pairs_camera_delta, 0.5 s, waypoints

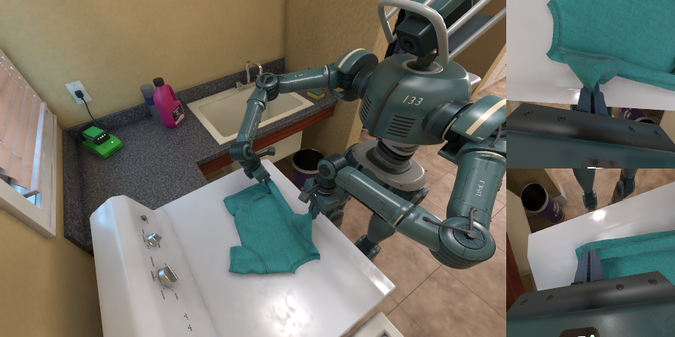R 56 39 932, 47 45 76, 44 62 -65, 2. L 194 153 766, -10 76 64, -40 -62 68, 3. Base. Camera 1686, -8 -70 -71

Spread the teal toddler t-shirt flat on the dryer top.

R: position x=+15 y=-5 z=+4 rotation rx=-2.8 ry=-4.0 rz=+3.7 grip=-2 | L: position x=+35 y=-14 z=+14 rotation rx=+2.1 ry=+2.0 rz=-4.3 grip=+2 | base forward=+0 left=+0 turn_left=+0.0
